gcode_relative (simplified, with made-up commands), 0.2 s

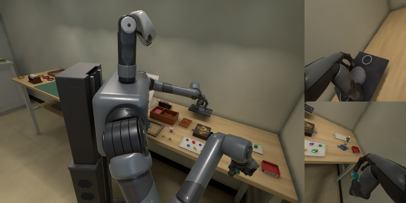R 519 -103 142, 0 4 -100, 94 35 2, 12, tips 17 27 108, 25 64 110, 6 45 63, -14 43 57. L 576 554 78, 1 -2 -100, -83 -55 1, 31, tips 16 -14 112, 27 -79 112, 6 -44 64, -14 -43 57. Base. Camera 119 -531 670, 5 89 -45, 100 -2 7

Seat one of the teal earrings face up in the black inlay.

T1 G91 G1 X0.0 Y0.0 Z0.0 A0.0 B0.0 C0.0 S0.0
T2 G91 G1 X-1.9 Y0.0 Z30.9 A0.0 B0.0 C0.0 S16.2
